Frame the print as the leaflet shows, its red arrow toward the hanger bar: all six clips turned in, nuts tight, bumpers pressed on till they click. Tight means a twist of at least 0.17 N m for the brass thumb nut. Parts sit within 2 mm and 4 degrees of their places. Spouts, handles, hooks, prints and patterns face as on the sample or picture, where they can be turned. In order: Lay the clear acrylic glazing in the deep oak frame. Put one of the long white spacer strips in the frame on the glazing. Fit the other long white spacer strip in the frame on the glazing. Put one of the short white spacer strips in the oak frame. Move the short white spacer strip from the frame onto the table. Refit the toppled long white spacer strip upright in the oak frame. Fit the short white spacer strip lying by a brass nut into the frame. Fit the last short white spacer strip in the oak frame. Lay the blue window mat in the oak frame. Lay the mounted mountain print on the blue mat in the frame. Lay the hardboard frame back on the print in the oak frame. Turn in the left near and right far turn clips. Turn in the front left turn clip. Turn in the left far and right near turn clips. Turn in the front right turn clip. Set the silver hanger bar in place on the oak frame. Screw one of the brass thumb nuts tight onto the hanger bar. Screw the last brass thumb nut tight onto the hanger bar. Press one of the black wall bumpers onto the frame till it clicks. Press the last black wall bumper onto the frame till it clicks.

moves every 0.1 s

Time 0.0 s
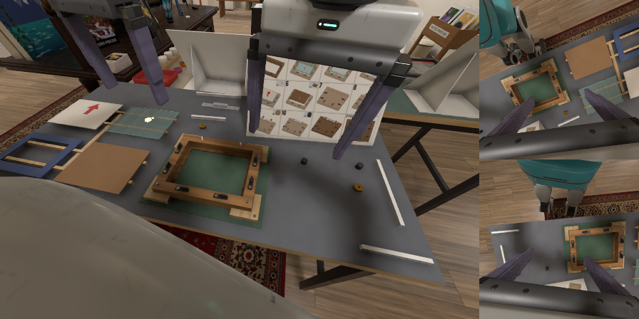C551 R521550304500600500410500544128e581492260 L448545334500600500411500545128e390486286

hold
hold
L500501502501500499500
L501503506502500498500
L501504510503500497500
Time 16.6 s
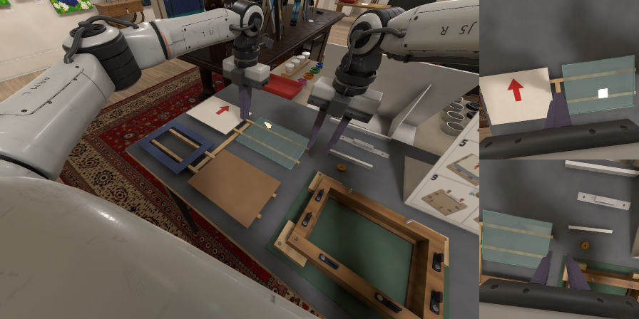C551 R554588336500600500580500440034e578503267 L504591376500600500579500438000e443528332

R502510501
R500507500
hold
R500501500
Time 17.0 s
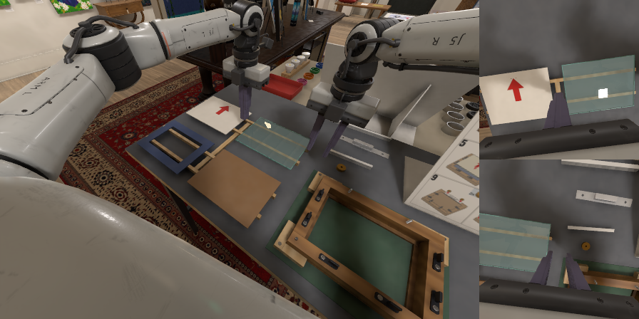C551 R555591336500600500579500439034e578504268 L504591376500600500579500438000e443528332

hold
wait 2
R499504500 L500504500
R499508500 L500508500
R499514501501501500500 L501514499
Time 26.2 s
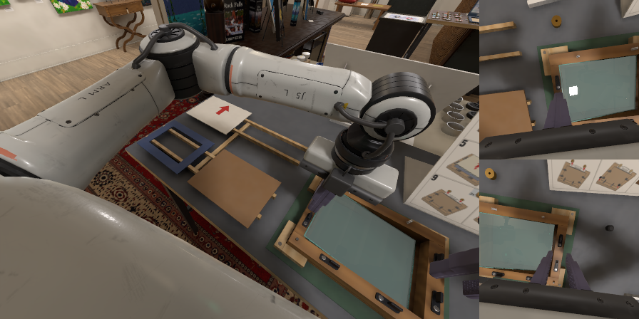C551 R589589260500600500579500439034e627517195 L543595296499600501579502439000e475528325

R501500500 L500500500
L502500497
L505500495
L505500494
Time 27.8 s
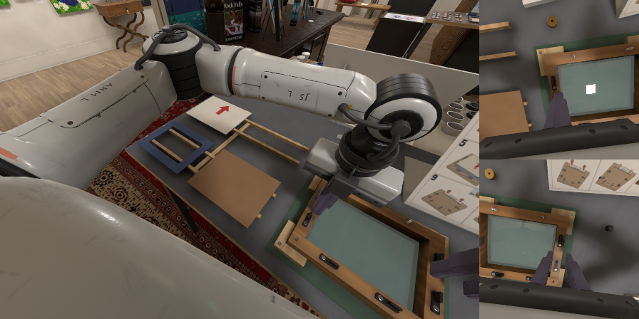C551 R589589260500600500579500439034e626517195 L544595294500600500579500439000e475528325

hold
hold
hold
R500495500500500500496 L499498500
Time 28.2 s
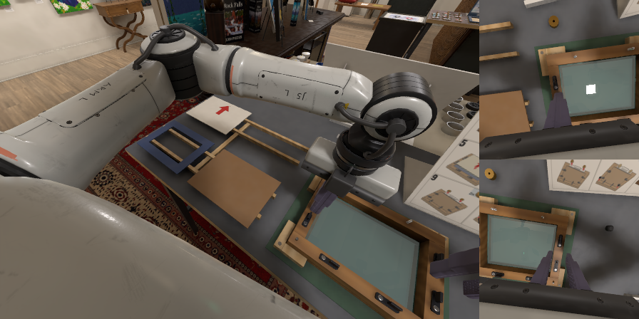C551 R589589260500600500579500439034e626517195 L543595295500600500579500439000e475528325

R500490500 L499495500
R500492500 L500490501
L500487501
L500486500
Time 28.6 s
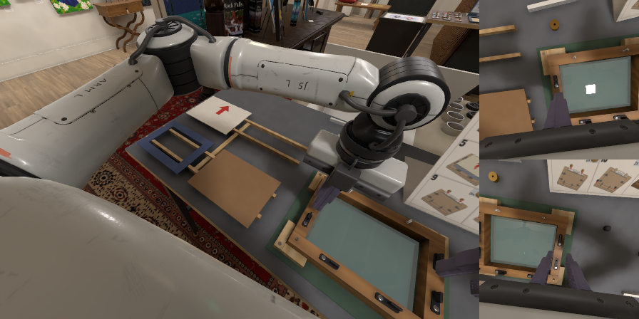C551 R589586260500600500579500439034e626516194 L543590295500600500579500439000e474526325

L499487500500500500530
L499490500
L500493500
hold
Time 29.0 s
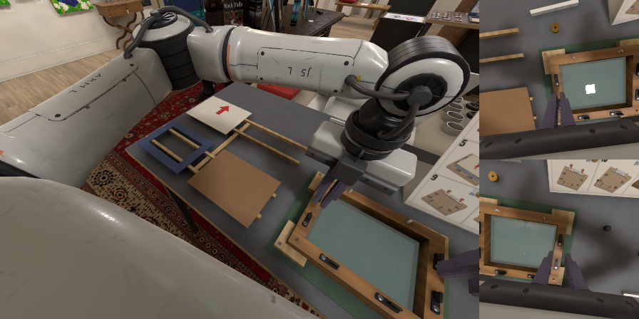C551 R589586260500600500579500439030e626516194 L543586295500600500579500439017e474524325

L500499500
hold
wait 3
B500500498
B500500491
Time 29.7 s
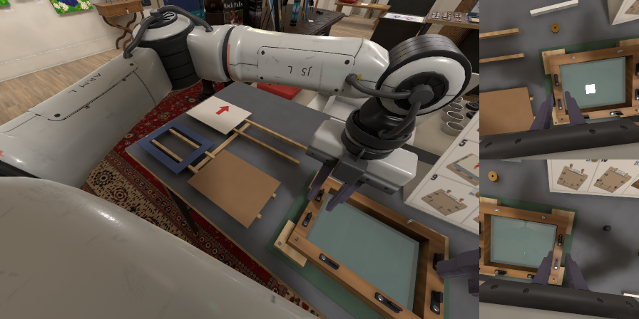C551 R589586260500600500579500439030e626516194 L543586295500600500579500439030e474523325

B500500481
R500500499 B500500470
B500500461
B500500452
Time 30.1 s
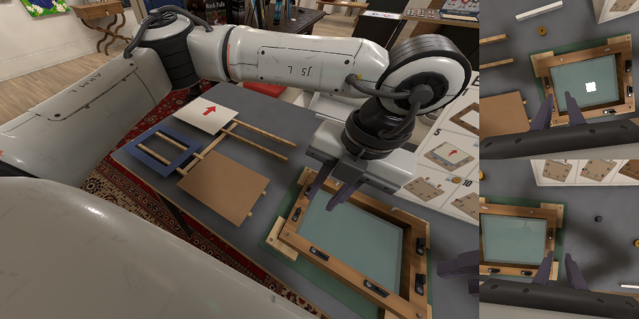C551 R589586259500600500579500439030e626516194 L543586295500600500579500439030e474524325

L501500500 B500500444
R501500499 B500500438
B500500432
L500500499 B500500427
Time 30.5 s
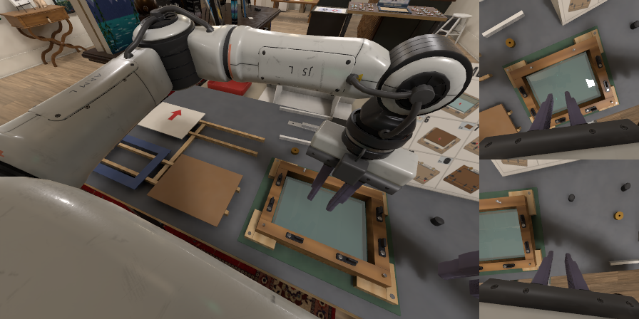C551 R589586259500600500579500439030e626517194 L543586295500600500579500439030e474524324

R500500500500501500500 B500500424
B500500423
B500500423
B500500423
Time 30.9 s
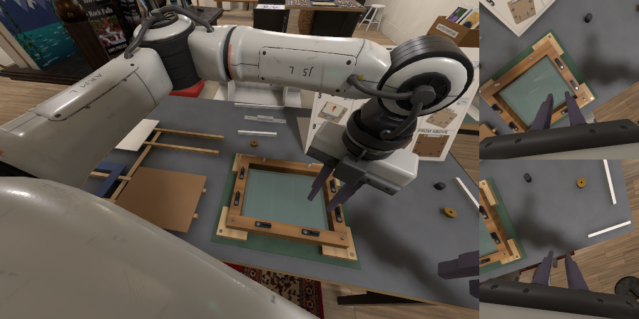C551 R589586259500600500579500439030e626517194 L543586295500600500579500439030e474524324

B500500425
B500500429
B500500434
B500500439
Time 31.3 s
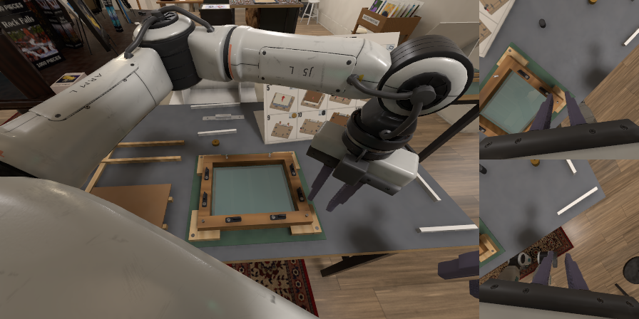C551 R589586259500600500579500439030e626517194 L543586295500600500579500439030e474523324

B500500446
B500500455
B500500464
R499500501 B500500473
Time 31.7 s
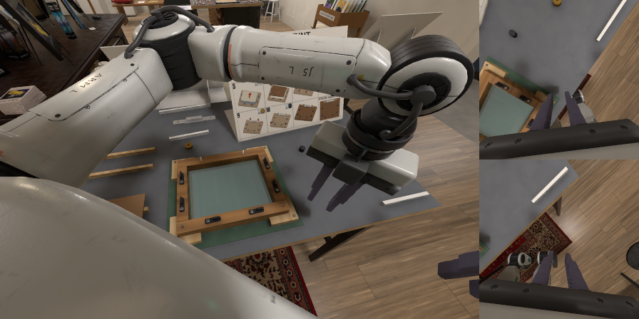C551 R589586259500600500579500439030e626517194 L543586295500600500579500439030e474523324

L499500501 B500500483
R500500501500499500500 B500500493
hold
hold
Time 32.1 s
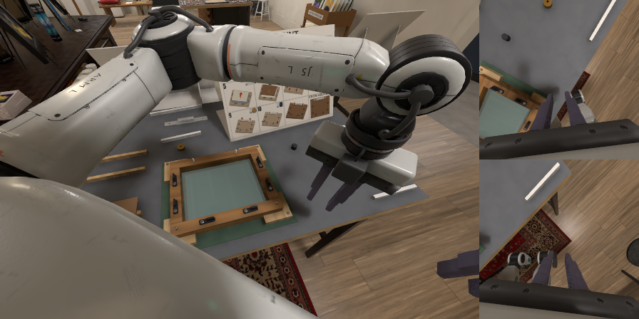C551 R589586260500600500579500439030e626516194 L543586295500600500579500439030e474523325

hold
hold
R501500511501497499500 L492500507500501500500
R503500523502493499500 L483500515500503500500
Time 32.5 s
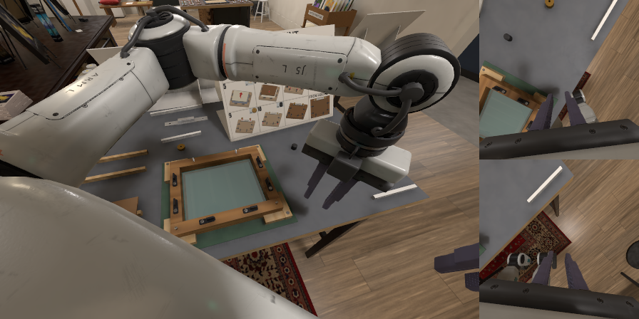C551 R589586263501600501581500442030e626516196 L540586297500600500579500438030e472524326

R504500539503489498500 L471500526500505500500
R506500551504486497500 L462500534500507500500
R506499557505484497500e493489541 L457500538500508500500
R507499559506484498500e492491537 L456500539500508500500
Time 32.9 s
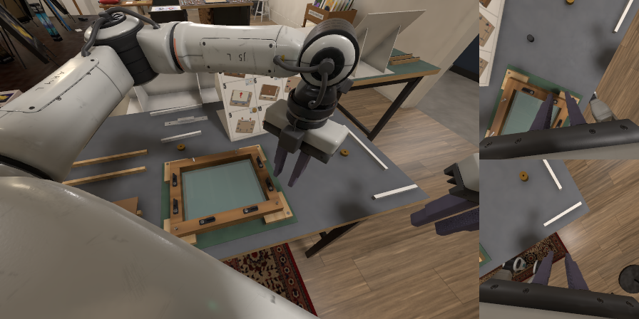C551 R592586285503600507592500461030e625511211 L524586312501600500571500430030e454525331

R507499559506484498500 L456500538500508501500
R507499560507483498500 L457500538500507501500
R507500560507483498500 L457500539500507500500
R508500560507484499500 L456500539500508500500
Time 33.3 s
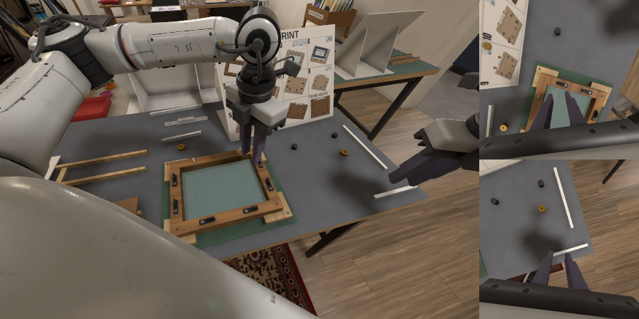C551 R595586311502599517599500485030e620511228 L504586330501600500563500422030e432527331

R508499560507484499500 L456500539500508501500
R507499560507483499500e483508536 L457500539500508501500
R507500559507483500500e481510536 L457500538500508500500
R507500558507484500500 L456500538500508500500
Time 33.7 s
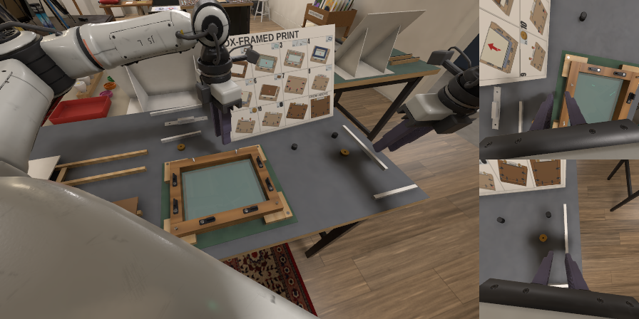C551 R598586338497597525599501511030e613516244 L485586347501600499553499415030e415529327

R507501551506486500500 L456500539501508501500
R506504541505489500500 L457500539501508501500
R504508525503493500500 L457500538500508500500
R502511510502497500500 L457500538500508500500e486499492
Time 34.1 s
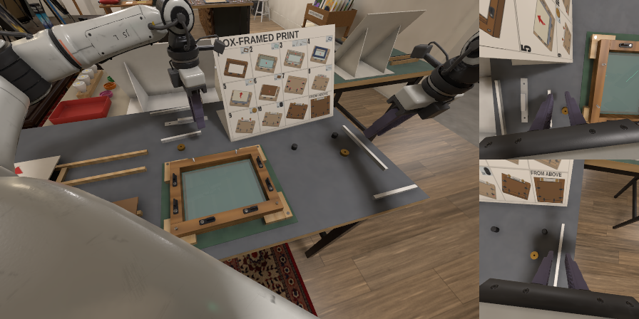C551 R600589352492595529597500525030e603522257 L466586364500600499542499409030e405530322

R502510503 L457500539501508500500e490498494
R501507501 L457499539501508500500e495499497
R500503500 L457500540501507501500e500498499
R500501500 L458500541501506501500
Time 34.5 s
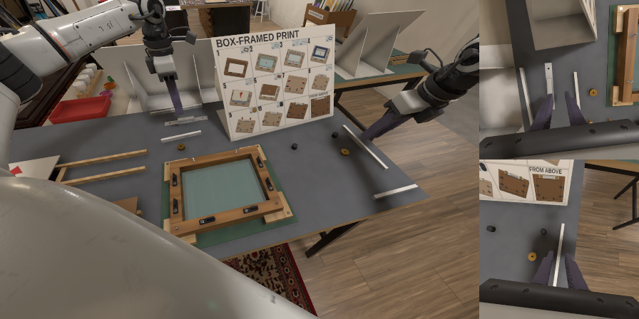C551 R600591353492595530597500525030e603524257 L446586382500600499532499405030e403529321

L461499543
L464500544
L470502539
L477505531502501501500
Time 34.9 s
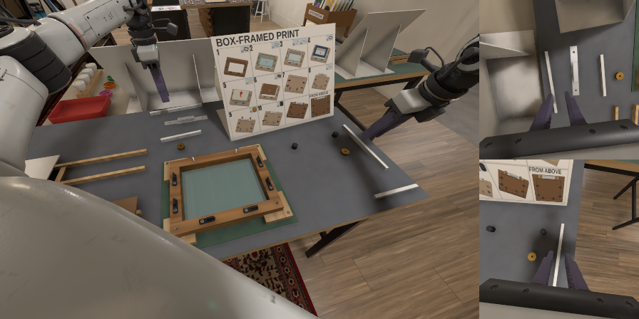C551 R600591353492595530597500525030e603524257 L431586399501600499530498405030e414528326

L488509519
L496512508
L500510503
L500506502
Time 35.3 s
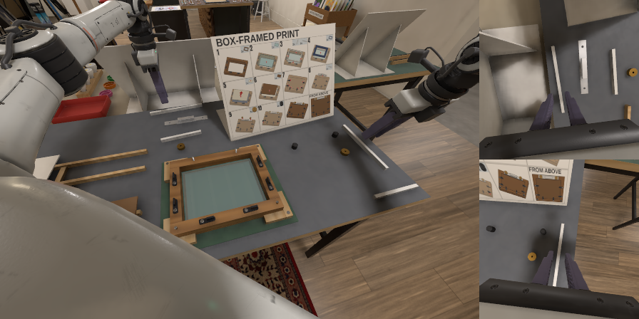C551 R600591353492595530597500525030e603524257 L429590402500600500529500404030e419529328

L501503501
hold
hold
hold
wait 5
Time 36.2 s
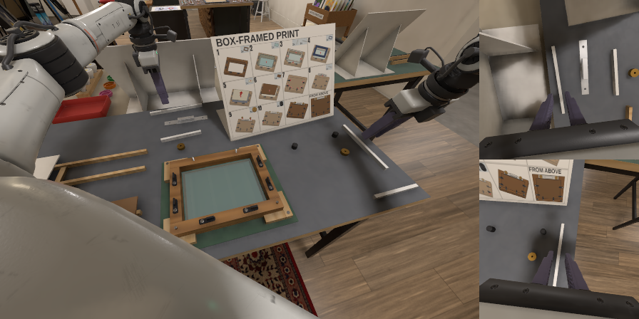C551 R600591353492595530597500525030e603524257 L429591403500600500530500404030e419529328

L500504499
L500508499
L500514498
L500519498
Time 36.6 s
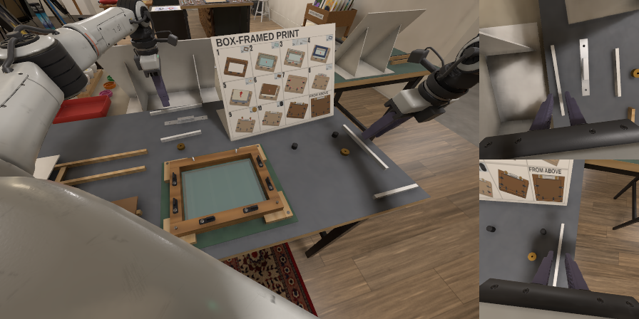C551 R600591353492595530597500525030e603524257 L429594402500600500530500404030e418531328

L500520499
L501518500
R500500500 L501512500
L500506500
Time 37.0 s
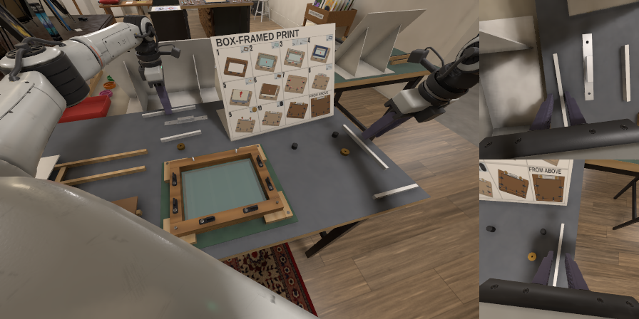C551 R600591353492595530597500525030e603524257 L429602402500600500530500404030e417534328

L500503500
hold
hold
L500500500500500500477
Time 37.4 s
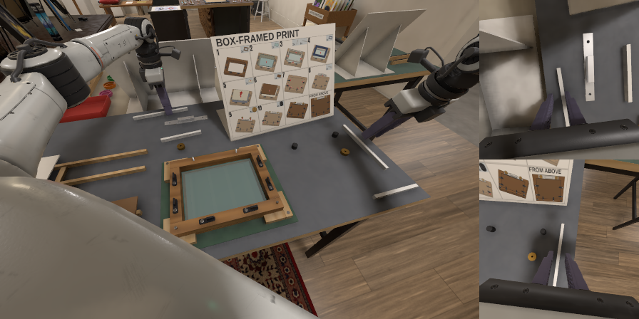C551 R600591353492595530597500525030e603524257 L429603402500600500530500404030e417535328

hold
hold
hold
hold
